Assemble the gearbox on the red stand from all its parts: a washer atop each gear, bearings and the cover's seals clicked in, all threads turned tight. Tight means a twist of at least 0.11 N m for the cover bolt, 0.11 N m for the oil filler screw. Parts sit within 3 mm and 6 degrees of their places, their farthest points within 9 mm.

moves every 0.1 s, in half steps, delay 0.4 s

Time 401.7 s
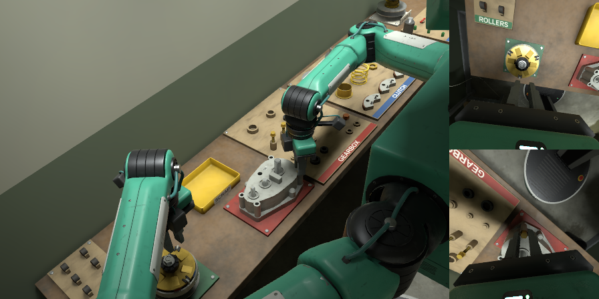C542 R528700446500600500524500403019e586652519 L456677376500600500567500574019e458629283

R503498499500378500500
R503498499500378500500
R503498499498378499500
R504498501499380502500
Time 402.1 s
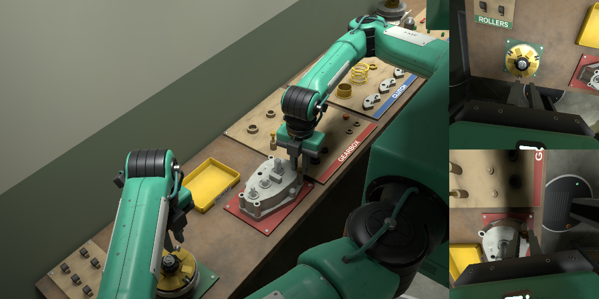C542 R528700447499600500590501456019e586648520 L456677376500600500567500574019e458629283

R503498502499380502500
R502500501500378500500
R502500501500378500500
R503498499499378502500e497482498
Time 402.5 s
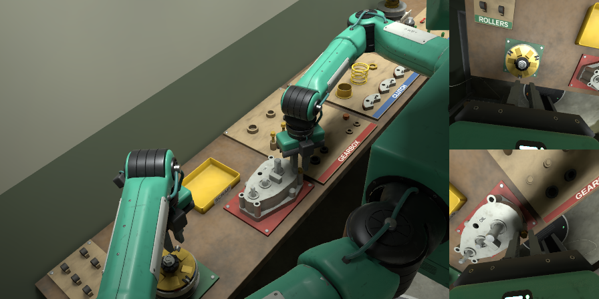C542 R528700446500600500591500541019e585644520 L456677376500600500567500574019e458629283

R503498499499378502500
R503498499500380500481
R503500499500416500500
R502498501500464500500
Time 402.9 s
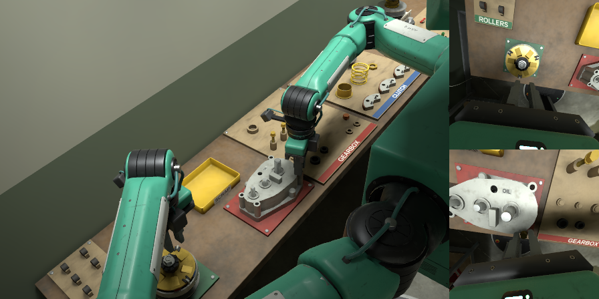C542 R528700447500600500528500596019e585642520 L456677376500600500567500574019e458629283

hold
R502498501500502500500
R502498501500538500500
R502498501500584500500
